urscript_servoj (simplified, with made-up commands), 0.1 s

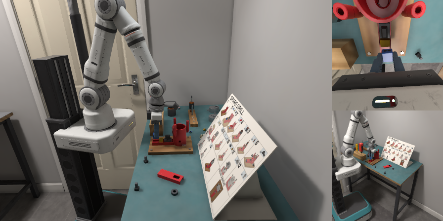R joints -2 17 143 -4 26 -13, 358 6 83, -8 -3 -100, 32 -95 0, 25. Torso joints 535. Camera 667 -790 564, -28 88 -39, 96 28 -5
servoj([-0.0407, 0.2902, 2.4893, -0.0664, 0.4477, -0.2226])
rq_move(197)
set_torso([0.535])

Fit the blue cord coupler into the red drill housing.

servoj([-0.0496, 0.3289, 2.5143, -0.0541, 0.3839, -0.1549])
rq_move(218)
